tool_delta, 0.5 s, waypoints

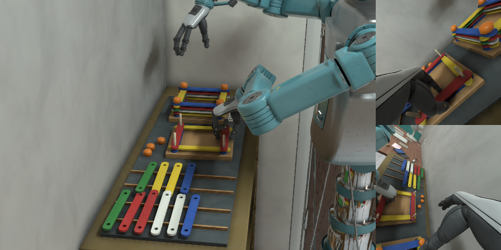R 15 552 1841, -1 100 0, -73 0 -68, 96, tips 15 -12 123, 21 106 124, 4 106 125. L 110 785 1670, 0 100 -1, 99 0 -10, 16, tips 15 -25 124, 15 -68 126, 7 -44 66. Base. Camera 834, 0 41 91, 100 1 0

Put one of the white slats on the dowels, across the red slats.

R500500500500500501500 L464492458499501500501t500500500i500499500m500500506 B500500500
